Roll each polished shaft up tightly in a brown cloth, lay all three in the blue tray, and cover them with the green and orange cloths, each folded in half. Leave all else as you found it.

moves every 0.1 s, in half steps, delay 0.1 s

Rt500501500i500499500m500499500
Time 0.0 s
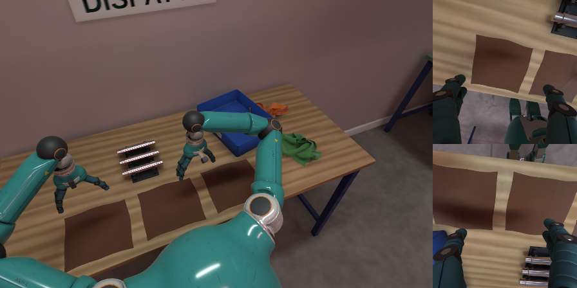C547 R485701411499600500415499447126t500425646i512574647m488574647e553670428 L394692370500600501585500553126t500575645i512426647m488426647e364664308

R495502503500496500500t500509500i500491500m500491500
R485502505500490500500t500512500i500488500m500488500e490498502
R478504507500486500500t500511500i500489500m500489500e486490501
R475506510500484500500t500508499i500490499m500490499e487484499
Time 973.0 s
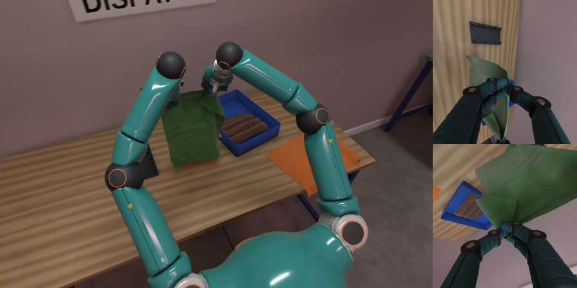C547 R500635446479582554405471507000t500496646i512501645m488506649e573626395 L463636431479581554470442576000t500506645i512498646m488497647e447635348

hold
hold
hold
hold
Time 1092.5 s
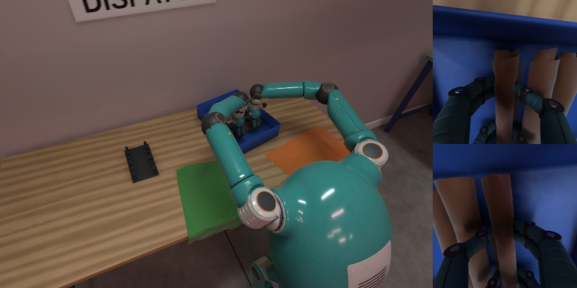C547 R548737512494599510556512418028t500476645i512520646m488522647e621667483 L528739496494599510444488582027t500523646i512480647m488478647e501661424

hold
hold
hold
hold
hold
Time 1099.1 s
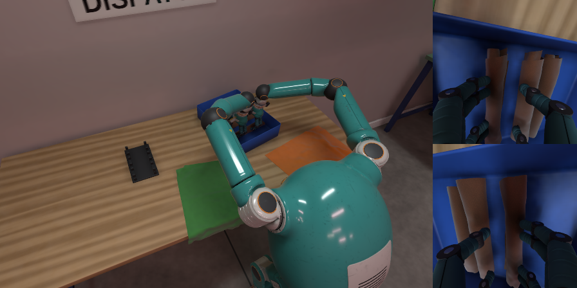C547 R547731512484596521558526423049t500466645i512533646m488533646e628662484 L528733496484596521441474577048t500533645i512468646m488468646e501653422

R492496512503500503500 L492496512503500503500
R491496511 L492496512
R489496512 L491496513
R491498513503500500500 L489498512502500501500
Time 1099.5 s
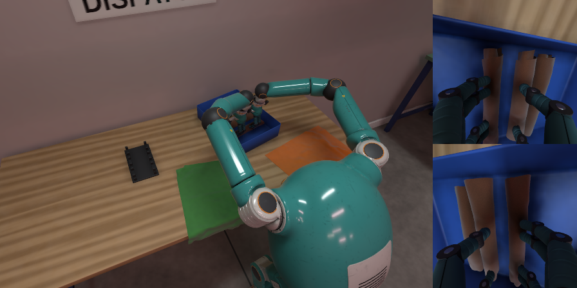C547 R545730514483596522558528423049t500466645i512533646m488533646e627662484 L526731499483596522442472576048t500533645i512468646m488468646e502653422

R491500513504500501500i500499500 L489498512503500503500
R491500513503500503500i500499501m500499501 L489500512m500501501
R491502513i500499501 L491502513502500501500
R491504513502500501500 L489502512502500501500
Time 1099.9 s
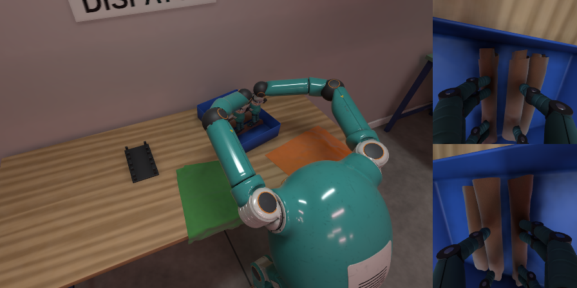C547 R544729517482595524558530424048t500466645i512531647m488531646e625663483 L524731501482596524442470576047t500533645i512468646m488470646e502654423

R492504512503500503500m500501501 L489502512503500503500
R492506512 L491502511
R494506510m500503501 L494504510m500497500
R493506508503500500500i500503501 L495504509
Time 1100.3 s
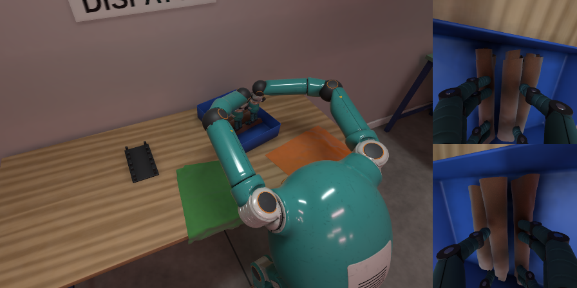C547 R542729519481595525557531424046t500466645i512530647m488530647e624663483 L522730504481595525442469576046t500533645i512469646m488471647e503655423

R495506506 L495502506502500501500
R498504506i500504500m500504500 L496502505m500496501
R499504504m500505500
R499504502i500504500 L500500503i500499501
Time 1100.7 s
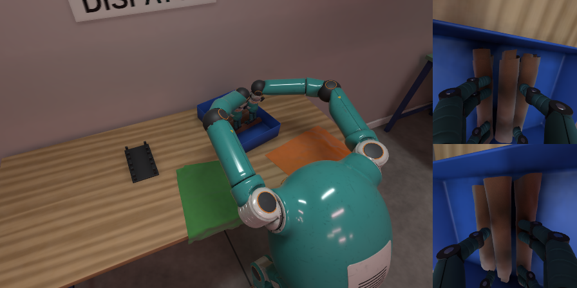C547 R541729520481595526557532425048t500466645i512531647m488531647e623664483 L521731505481595526443468575047t500533645i512469646m488470647e503655423

R500502500m500504501 Lm500496501
L500498500m500496500
R500498500 L500496500
R500498500 L499494502
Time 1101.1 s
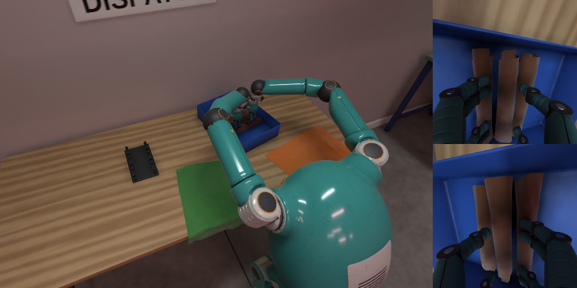C547 R541729520481595526557532425049t500466645i512533647m488533647e622664483 L521730505481595526443468575048t500533645i512468647m488468647e503655423

R500496500i500500501 L499494502
R500496500i500499500 L500494500m500501500
R500496500i500498500m500500499 Li500501499m500502500
Rm500498499
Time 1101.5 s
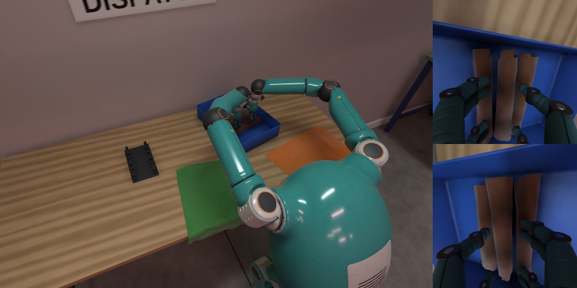C547 R541728520481595526557532425051t500466645i512533647m488535647e622663483 L521729505481595526443468575049t500533645i512468647m488466647e503654423

Lm500502500
hold
Rm500499500
hold
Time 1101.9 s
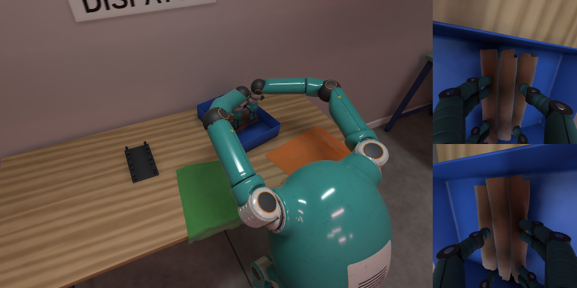C547 R541728520481595526557532425049t500466645i512533647m488533646e622663483 L521729505481595526443468575048t500533645i512469646m488468647e503654423

hold
hold
R503494500 L500492500
R508486499498502499500 L500482497498502499500
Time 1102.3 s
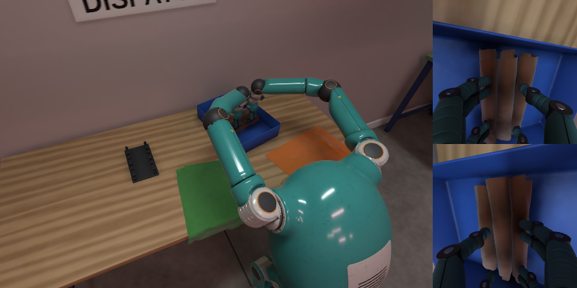C547 R541728520481595526557532425049t500466645i512533647m488533646e622663483 L521729505481595526443468575047t500533645i512469646m488468647e503654423

R511476499496504499500 L500474494497504497500
R513474498494504498500 L499472492495504496500
R514470496495504496500e501478496 L499468492495504496500
R517468496495504496500 L499464492494504498500e498484490
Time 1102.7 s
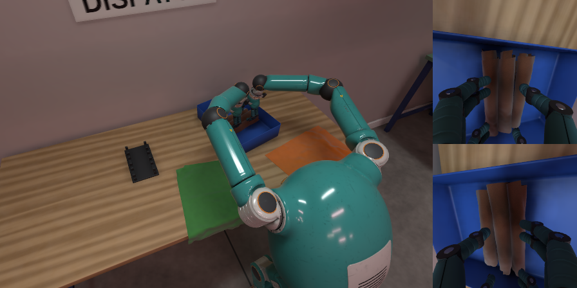C547 R544722520483596523556529422049t500466645i512533647m488532646e624660482 L521722503484596524444471578047t500533645i512469646m488468647e502652422

R515466495495504496500 L501464487493504496500e501480490
R515464492495504496500 L502462486495504496500
R516466490495502496500 L500464482495502496500
R516462488495502496500 L502460480494500498500
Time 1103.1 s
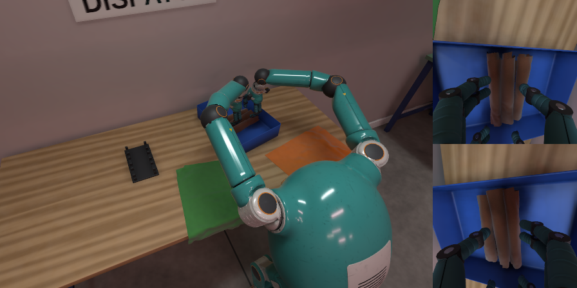C547 R547714518486597520554525420049t500466645i512533647m488532646e626656482 L521714500487597520445476580047t500533645i512469646m488468647e501648419

R516464485493500496500 L503464479494500498500
R516464485 L503466479495500496500
R515466486495500496500 L503468479495500496500
R513468485495500496500 L504470477494500498500
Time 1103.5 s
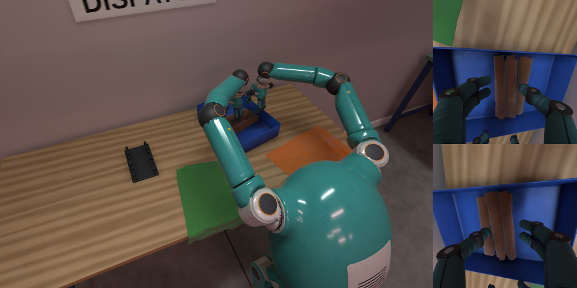C547 R551706515489598517555520419049t500466645i512533647m488532646e628652481 L522707495489598517445480581047t500533645i512469646m488468647e499644416

R510472485495500496500 L503474476494500498500
R512476486 L503476479
R511480488497500497500e508484494 L503482481497500497500
R506484490e504488495 L502486486
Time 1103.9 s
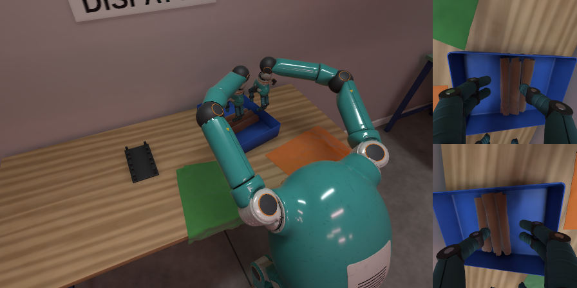C547 R553701511491599514556517419049t500466645i512533647m488532646e629649480 L523701490491599514444483581047t500533645i512469646m488468647e498641413

R502492494e500492497 L501492493
hold
hold
hold
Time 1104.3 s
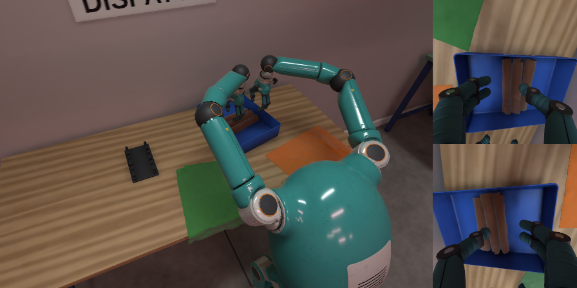C547 R554700511491599514556516418049t500466645i512533647m488532646e630648479 L523700490491599513444484581047t500533645i512469646m488468647e498640413

hold
B499503499
B498507498
B496512497
B495516497
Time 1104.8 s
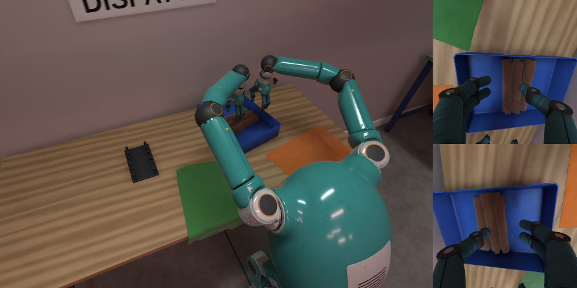C547 R553700510491599514555516418049t500466645i512533647m488532646e628648477 L522700489491599513445484582047t500533645i512469646m488468647e496640411

B494521495
B493525494
B492528493
B491531493
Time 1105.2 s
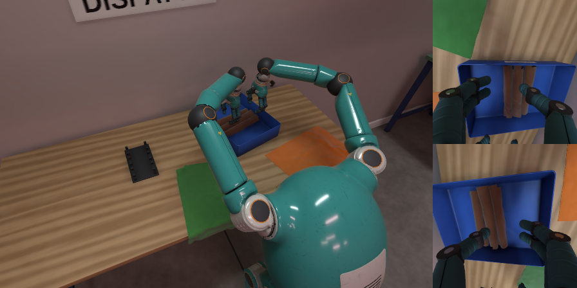C547 R549700505491599514554516418049t500466645i512533647m488532646e624648472 L517700484491599514446484582047t500533645i512469646m488468647e491640408

B490534492
B489536491
B489537491
B489537491
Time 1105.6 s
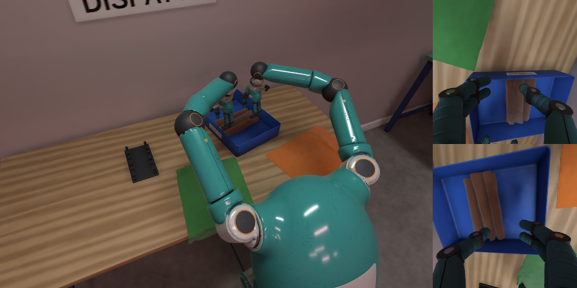C547 R540700494492599514552516416049t500466645i512533647m488532646e613648458 L508700474492599514448484584047t500533645i512469646m488468647e478640398

B489537491
B489537491
B489535492
B490533492
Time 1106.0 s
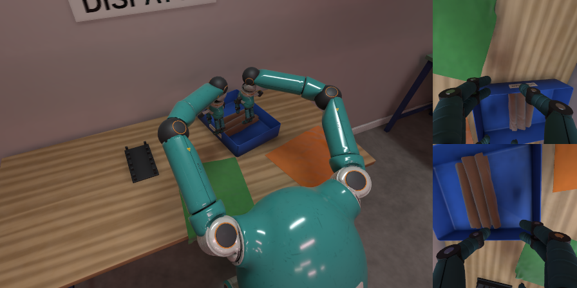C547 R531700484492599514550516415049t500466645i512533647m488532646e603648446 L499700465492599514450484585047t500533645i512469646m488468647e467640390

B491530493
R502500501 B492527494
B493524495
B494520495
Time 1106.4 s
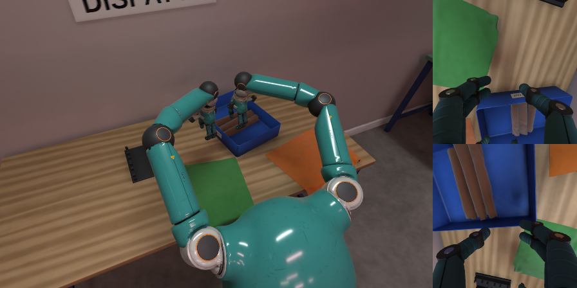C547 R525700477492599514548516414049t500466645i512533647m488532646e597648439 L492700459492599514452484586047t500533645i512469646m488468647e460640385

B495516496
B497511497
B498506499
hold
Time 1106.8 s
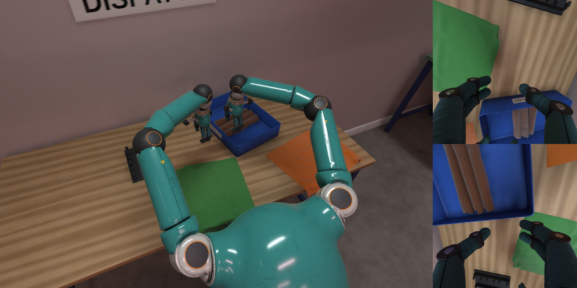C547 R520700473493599515547516413049t500466645i512533647m488532646e593648434 L487700455493599514453484587047t500533645i512469646m488468647e455640381

L503500500
hold
hold
hold
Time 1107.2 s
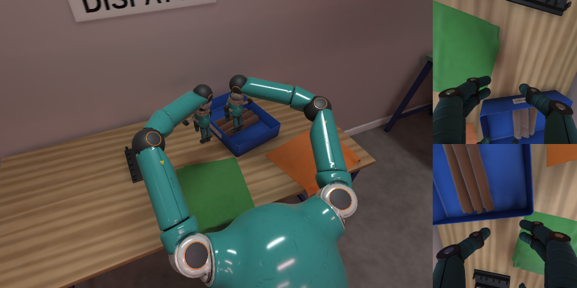C547 R520700473492599515547516413049t500466645i512533647m488532646e593648434 L487700454492599514453484587047t500533645i512469646m488468647e454640381

R497500492i500499499 L494500492500502500500t500499500m500501500
R495500482500502500500t500509498i500492498m500494499 L489500482t500492498i500506499m500507498
R490500472500504500500t500503500i500496500m500497500 L483500474500504500500t500497500i500503500m500504500
R488500468498506499500t500508498i500494499m500494499 L478500467498504499500t500492499i500506500m500507499
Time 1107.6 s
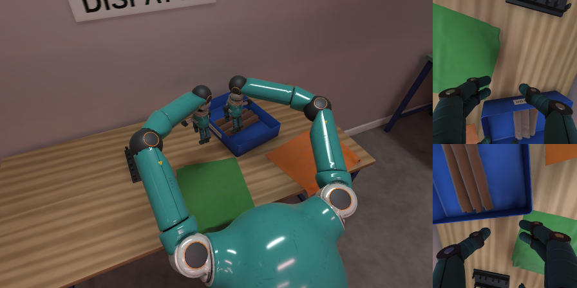C547 R519700470493599515546516413042t500470645i512529646m488530646e593648433 L486700452493599514454484587041t500529645i512471646m488471646e451639378

R488500463497506500500t500517495i500486497m500486497 L475500462498504499500t500484495i500512497m500513497
R487500457497506500500t500503500i500497500m500498500 L475500459497506500500t500501501i500500501m500499501
R489502453498506499500t500495502i500504501m500503501 L476502455497506500500m500496501
R488502450498506499500 L476502452498506499500i500493502
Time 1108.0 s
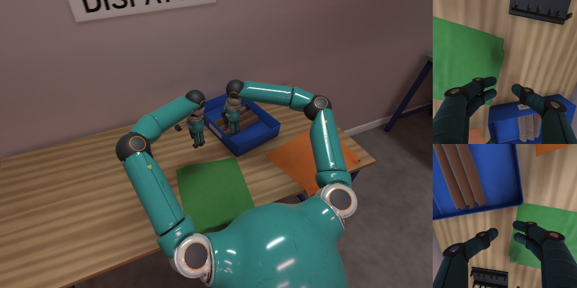C547 R517700461494599514542515411025t500480643i512521645m488522645e592646433 L480701443493599514458485589027t500522644i512477645m488477646e443637371

R491502447497506500500e497482492 L476502449498508499500
R494502444497508500500e499482492 L477502448497508500500
R498502445497508500500 L481502449497508500500
R501502445496508499500 L486502450496508499500
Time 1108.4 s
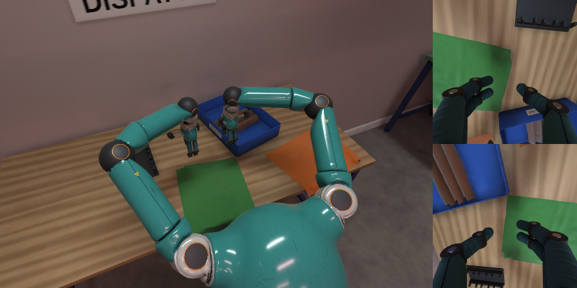C547 R515700450495599513537514408039t500472645i512528646m488528646e592643431 L475701432495599513462486592039t500529646i512472647m488473646e434637363

R505504446496508499500 L491504450496508499500
R507506447496508499500 L497504452496508499500
R511508445496506499500e508488494 L500506452496506499500
R512510447496504499500 L501510453496504499500
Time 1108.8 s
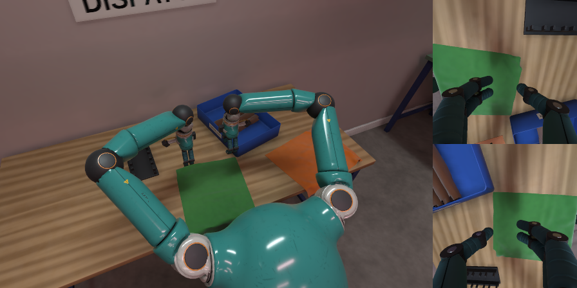C547 R516701438496599511532511406039t500472645i512528646m488528646e593641430 L474702422496599511468488594039t500529646i512472647m488473646e429637356

R515512447496506499500 L503514454496504499500e489496477
R515516449496506499500 L506516457496506499500
R518518452496504499500 L507518458496506499500
R518520455494504498500 L507520461496504499500
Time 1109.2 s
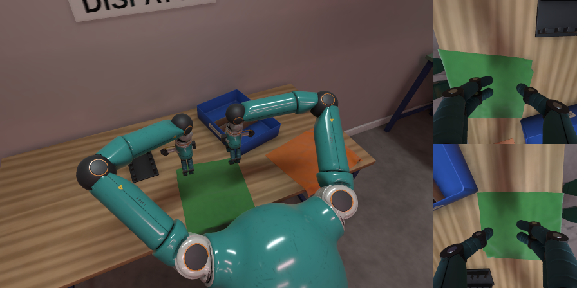C547 R519704426497600508528509405039t500472645i512528646m488528646e595640430 L475705412497600508472491595039t500529646i512472647m488473646e426637351

R516518458496504499500 L509518465496504499500
R516518461496504499500e507496498 L511518467496504499500
R516516466e505494497 L512516471496502499500
R515514471496502499500 L511516475496502499500
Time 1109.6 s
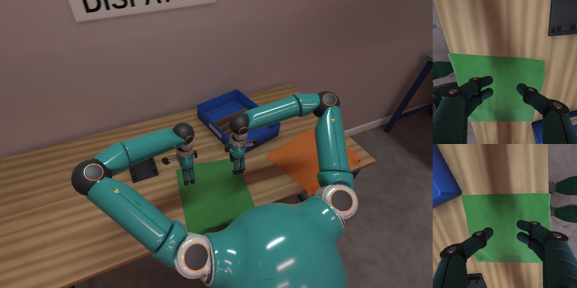C547 R523708417498600505526506404039t500472645i512528646m488528646e596640430 L477709404498600506474494596039t500529646i512472647m488473646e425638349

R513512477 L509512481
R512510481498502499500 L508510485498502499500
R505506488 L504506493
R501502496 L501502496
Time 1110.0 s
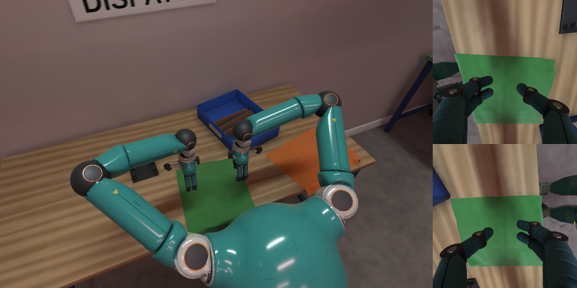C547 R526711412499600504525504403039t500472645i512528646m488528646e597640430 L479712400499600504475496597039t500529646i512472647m488473646e424638349

hold
hold
R500502500 L500504500
R500506500 L500508500
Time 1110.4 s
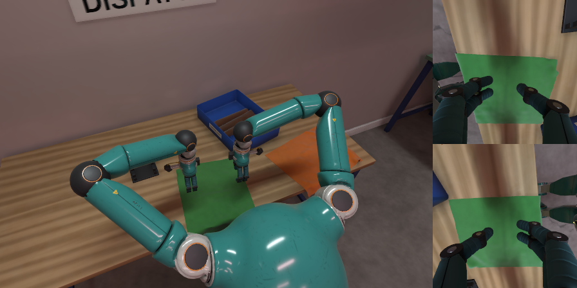C547 R526711412499600504525504403039t500472645i512528646m488528646e597640430 L479712400499600504475496597039t500529646i512472647m488473646e424638349

R500512497 L501512498
R501518496497500500500 L503516500
R502522494 L504522498497502500500
R502524494 L504526495
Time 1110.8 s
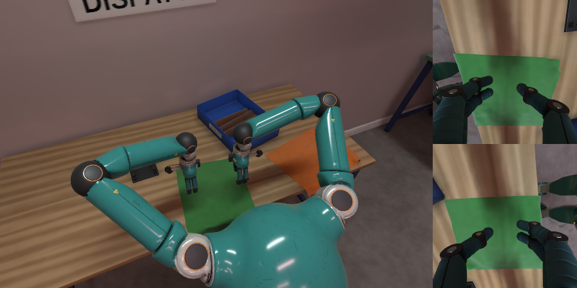C547 R526715411499600503525503403039t500472645i512528646m488528646e597642431 L479715399499600503476497597039t500529646i512472647m488473646e424640350

R501526493500502500500 L503528497
R499530492498502499500e493506505 L503530497
R501532493e489508504 L503534497498500499500
R500534494497500500500e492512506 L503536497e502508513
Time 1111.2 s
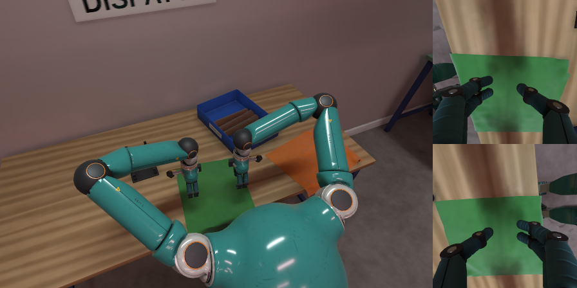C547 R526721410500600502524502403039t500472645i512528646m488528646e595644432 L480722399499600502476498597039t500529646i512472647m488473646e424642353

R501536496 L504536498498500499500e504508514
R501536496 L504536498e504508514
R501536496498500499500 L501538498497502500500e501516517
R500534497 L500534500e498516514
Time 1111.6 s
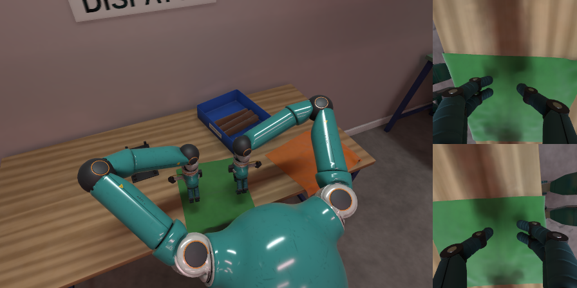C547 R526729409500600501524501403039t500472645i512528646m488528646e593648433 L481730398500600501477499597039t500529646i512472647m488473646e425644356

R501536498498502499500 L500534500498500499500e499514513
R500532500 L500534500
R500528500 L500530500
R500526500 L498526499
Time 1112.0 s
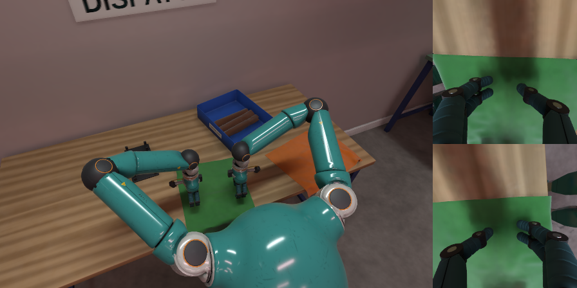C547 R526736409500600500523500403039t500472645i512528646m488528646e591651435 L481737398500600500477500597039t500529646i512472647m488473646e425647359

R501522498 L500522500
R501520498 L500520500
R500514500 L500514500
R499508502 L500508500
